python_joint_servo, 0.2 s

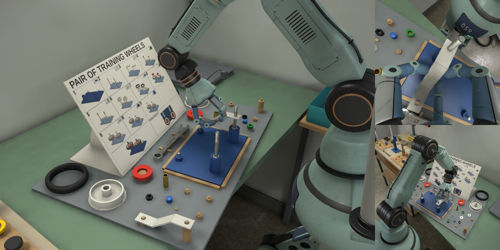R joints 7 30 104 -8 73 -93, 316 -77 92, -60 -8 -80, -4 100 -6, 27, tips 0 -26 133, 15 12 130, -16 11 130. Torso joints 240. Base. Camera 35 789 644, 35 -77 -53, -91 -42 0
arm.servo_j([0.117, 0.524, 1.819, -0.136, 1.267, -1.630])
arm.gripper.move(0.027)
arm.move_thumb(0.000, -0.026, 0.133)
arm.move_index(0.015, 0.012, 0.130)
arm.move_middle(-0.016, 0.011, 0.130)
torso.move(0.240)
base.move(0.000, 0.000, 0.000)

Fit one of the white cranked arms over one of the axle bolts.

arm.servo_j([0.116, 0.562, 1.823, -0.139, 1.219, -1.626])
arm.gripper.move(0.012)
arm.move_thumb(0.000, -0.019, 0.129)
arm.move_index(0.012, 0.007, 0.128)
arm.move_middle(-0.014, 0.008, 0.129)
